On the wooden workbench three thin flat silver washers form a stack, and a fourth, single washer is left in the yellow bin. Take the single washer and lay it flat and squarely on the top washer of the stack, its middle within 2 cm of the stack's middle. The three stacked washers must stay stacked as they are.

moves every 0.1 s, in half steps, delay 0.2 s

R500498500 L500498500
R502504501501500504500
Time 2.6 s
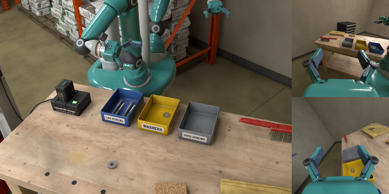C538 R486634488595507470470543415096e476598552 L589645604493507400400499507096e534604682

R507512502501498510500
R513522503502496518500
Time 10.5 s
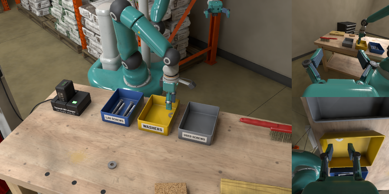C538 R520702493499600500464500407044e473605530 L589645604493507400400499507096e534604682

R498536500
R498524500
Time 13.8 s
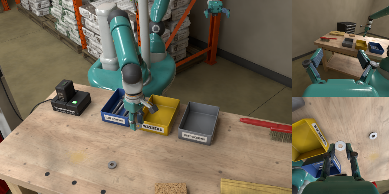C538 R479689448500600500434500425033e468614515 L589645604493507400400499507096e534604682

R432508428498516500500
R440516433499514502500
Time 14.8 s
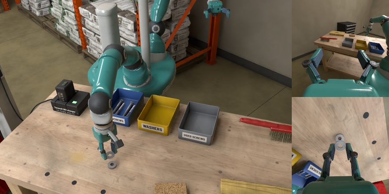C538 R456698424500600500422500437033e463636496 L589645604493507400400499507096e534604682

R500502500
R500516502
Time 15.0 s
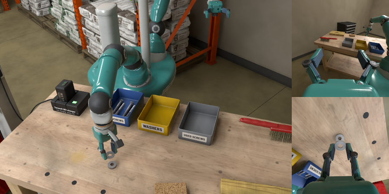C538 R456698424500600500422500437033e463636496 L589645604493507400400499507096e534604682

R501532504
R501540504
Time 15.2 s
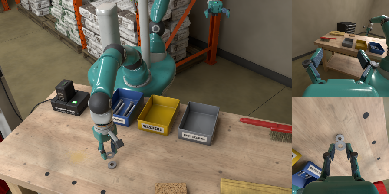C538 R456698424500600500422500437033e463636496 L589645604493507400400499507096e534604682

R500542502
R500536500
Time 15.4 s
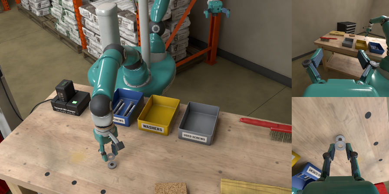C538 R457702425500600500422500437033e463636496 L589645604493507400400499507096e534604682

R500528500
R500518500
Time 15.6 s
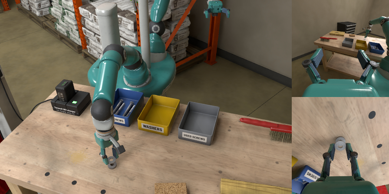C538 R457707425500600500422500437033e463636496 L589645604493507400400499507096e534604682

R498510500
hold
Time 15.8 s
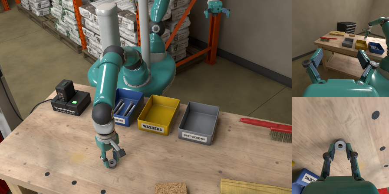C538 R457710425500600500422500437033e463637495 L589645604493507400400499507096e534604682

hold
hold
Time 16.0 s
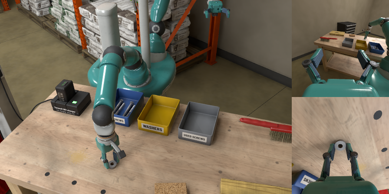C538 R457712425500600500422500437033e463637495 L589645604493507400400499507096e534604682

R500500500500500500520
hold
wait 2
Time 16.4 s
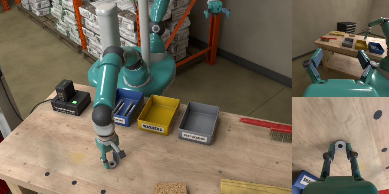C538 R457712425500600500422500437033e462637495 L589645604493507400400499507096e534604682

hold
hold
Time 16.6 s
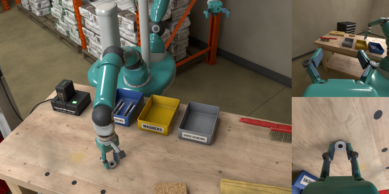C538 R457712425500600500422500437039e462638495 L589645604493507400400499507096e534604682

R500488500
R500476500
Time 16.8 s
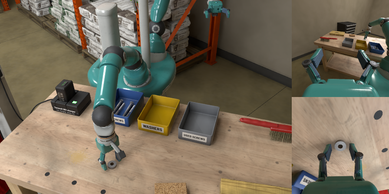C538 R457712425500600500422500437053e462638495 L589645604493507400400499507096e534604682

R499462502495500495500
R497450505485500489500
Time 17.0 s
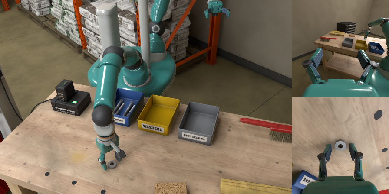C538 R457711425500600500422500437053e463637495 L589645604493507400400499507096e534604682

R495442505476500486500
R494442508470500481500
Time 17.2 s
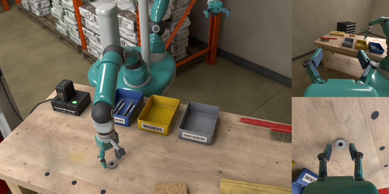C538 R457706425502600497422500437053e462632499 L589645604493507400400499507096e534604682

R493446512470500479500
R491448515470500481500
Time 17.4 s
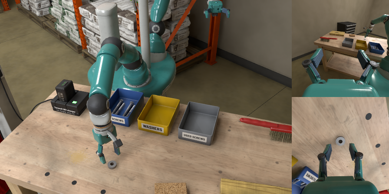C538 R456702426507599489422498437053e461629502 L589645604493507400400499507096e534604682

R488450518470500481500
R485452522470500481500
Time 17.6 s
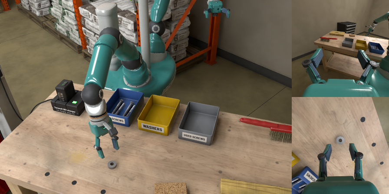C538 R455694427516595475422497438053e459619512 L589645604493507400400499507096e534605682

R484454525470500481500
R483458529470500479500
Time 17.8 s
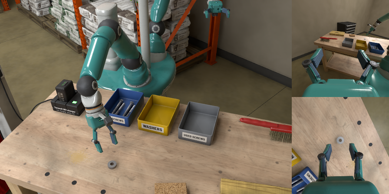C538 R454690429522592467422496438053e458616515 L589645604493507400400499507096e534604682

R481462532472500480500
R479466532473500482500
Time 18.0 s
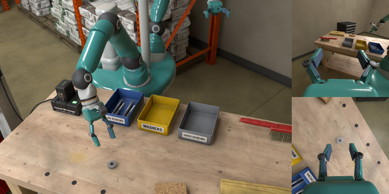C538 R453685431528586456421495439053e458612521 L589645604493507400400499507096e534604682

R480472528478500485500
R485482520483500490500
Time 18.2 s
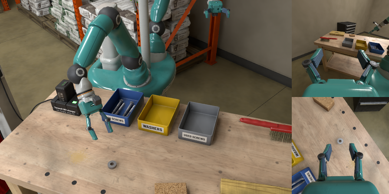C538 R450681435534578447420494440053e458609526 L589645604493507400400499507096e534605682

R493490512490498494500
hold
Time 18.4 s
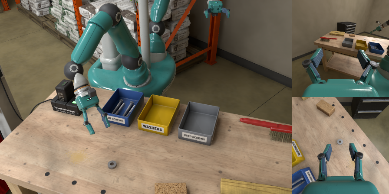C538 R448678438538570440420493441053e458607530 L589645604493507400400499507096e534604682

hold
hold
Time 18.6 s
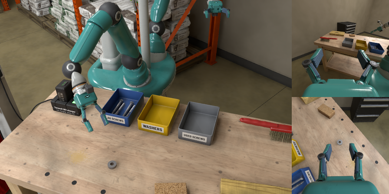C538 R447677440540567437420493440053e458607531 L589645604493507400400499507096e534604682

hold
hold
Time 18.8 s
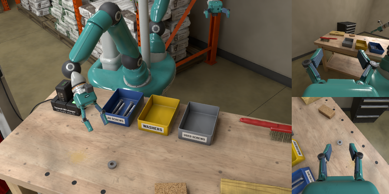C538 R447677440541567438420493440053e458607531 L589645604493507400400499507096e534604682

hold
hold
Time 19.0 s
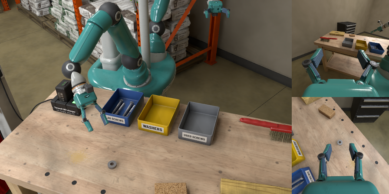C538 R447677440541567438420493440053e458607531 L589645604493507400400499507096e534604682

hold
hold
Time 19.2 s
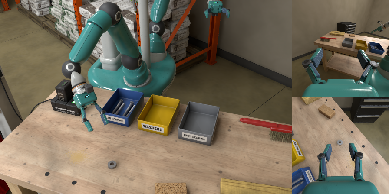C538 R447677440541567438420493440053e458607531 L589645604493507400400499507096e534604682

hold
hold
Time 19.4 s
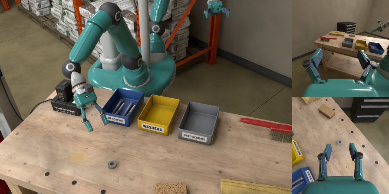C538 R447677440541567438420493440053e458607531 L589645604493507400400499507096e534604682

done
